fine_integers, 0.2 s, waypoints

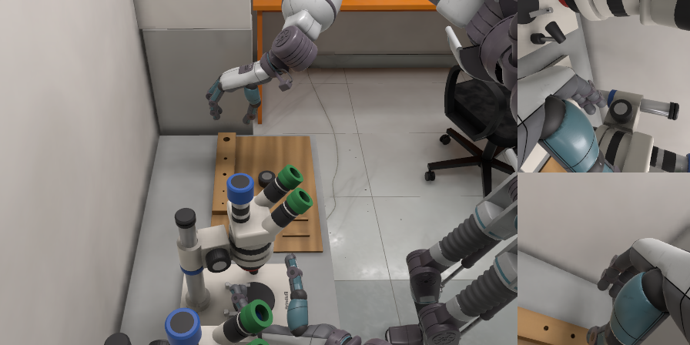R 680 -199 1053, 17 -3 -98, 97 -17 18, 57, tips 21 19 153, 34 97 155, 9 97 155. L 603 317 1062, 34 -90 26, -78 -11 62, 105, tips 21 5 153, 34 -121 155, 9 -120 155. Base. Camera 618 868 1893, 0 -71 -70, -100 1 0
68027,-19947,105346,22992,19305,1739,5731,2140,1921,15311,3351,9700,15460,886,9685,15456,60329,31675,106182,13328,-3504,10370,10543,2127,522,15336,3360,-12107,15497,939,-12016,15507,0,0,0

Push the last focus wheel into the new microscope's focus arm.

68084,-19885,105356,23129,19236,1737,5788,2141,1931,15312,3349,9703,15457,884,9687,15452,56373,30599,106075,11301,1185,8114,10554,2137,536,15341,3351,-12047,15496,934,-12062,15505,24,5,-2
